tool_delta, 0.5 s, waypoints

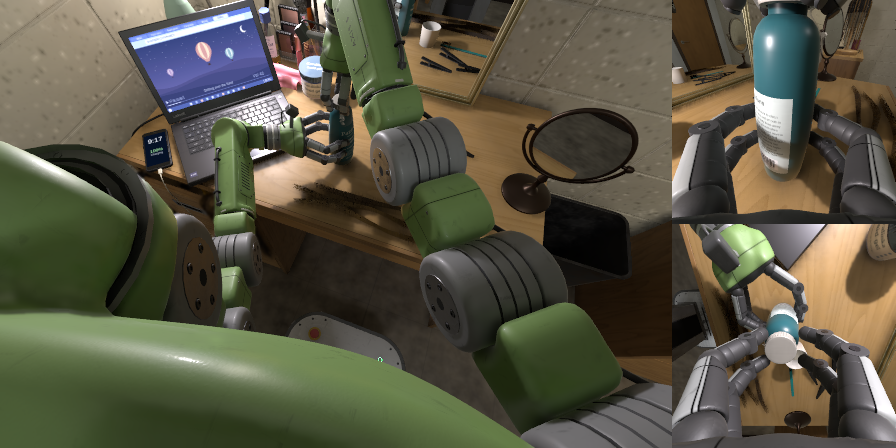R 13 442 501, 0 100 -1, 34 0 94, 33, tips 18 -25 147, 18 24 147, -18 25 146, -18 -25 147. L 11 553 498, 97 18 16, 17 0 -99, 50, tips 19 33 146, 18 -33 146, -18 -35 146, -18 35 146. Camera 634, 0 91 43, 100 0 0

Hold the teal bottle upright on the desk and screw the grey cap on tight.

R500499500500500389499t500500500i500500500m500500501r500500500 L500500500500500500485t500476493i500534488m500534489r500465489
